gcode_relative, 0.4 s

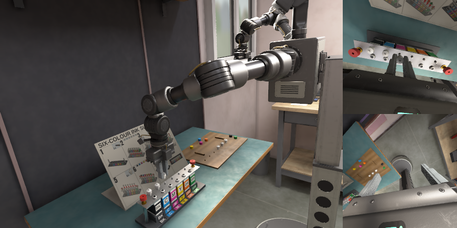R 421 -280 431, 0 -1 -100, -42 -91 0, 110. L 387 671 145, 0 0 -100, -7 -100 0, 17. Base. Camera -133 1209 606, 61 -74 -28, -78 -61 -10

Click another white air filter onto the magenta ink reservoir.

T2 G91 G1 X-2.3 Y-0.3 Z-5.2 A0.0 B0.0 C0.0 S8.1
